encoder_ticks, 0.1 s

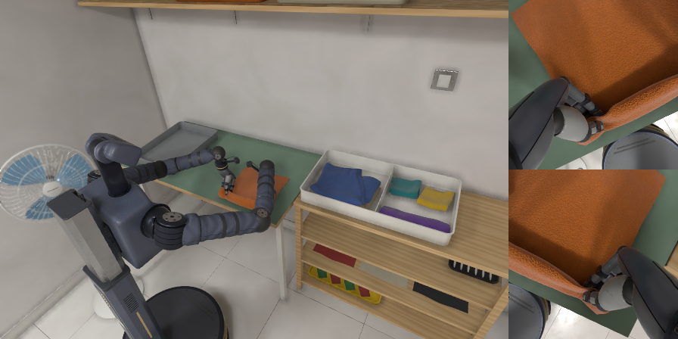R joints 68 29 -66 69 74 -90 33, 579 -167 792, -60 9 -79, 80 10 -59, 1, tips 14 33 126, 21 49 125, 4 49 125, -12 47 121, -28 49 109. L joints 63 13 -60 72 61 -95 61, 556 17 791, -57 -23 -79, -79 -9 60, 2, tips 14 -34 125, 21 -52 126, 4 -50 126, -12 -47 121, -28 -49 109. Torso joints 596. Base. Camera -283 -960 1880, 59 54 -60, 62 -78 -9
2817,2382,1299,2832,2886,1027,2427,1,14,33,126,21,49,125,4,49,125,-12,47,121,-28,49,109,2762,2199,1362,2865,2743,971,2743,2,14,-34,125,21,-52,126,4,-50,126,-12,-47,121,-28,-49,109,596,0,0,2048

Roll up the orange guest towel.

2833,2347,1283,2756,2907,1000,2401,0,15,47,122,20,44,123,4,47,124,-12,47,121,-28,49,109,2771,2175,1369,2792,2771,956,2708,0,17,-54,119,21,-43,122,4,-44,124,-12,-47,121,-28,-50,109,597,0,0,2048
